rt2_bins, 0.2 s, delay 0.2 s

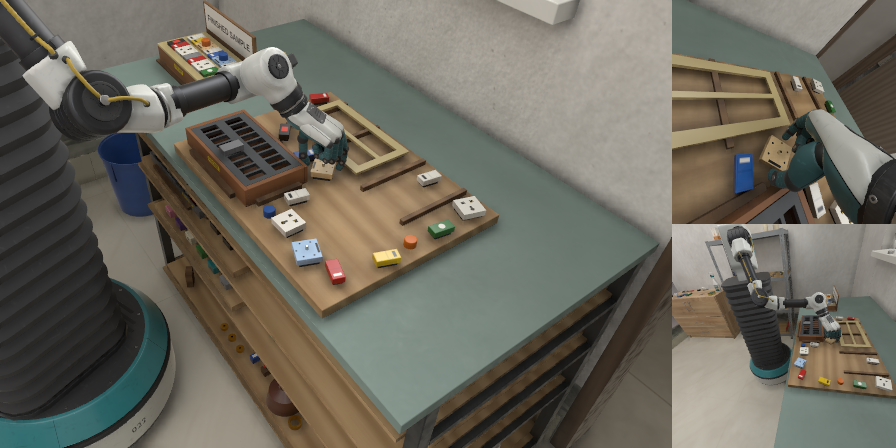R 411 -558 55, 0 0 -100, 41 -91 0, 33, tips 15 14 124, 15 80 126, 6 43 74, -10 40 66, -21 39 59. Base. Camera -371 -1087 743, 63 39 -67, 56 -83 4

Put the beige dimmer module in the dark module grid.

0 128 128 128 128 128 128 167 128 128 128 128 128 128 128 128 128 128 128 128 128 128 128 128 128 128
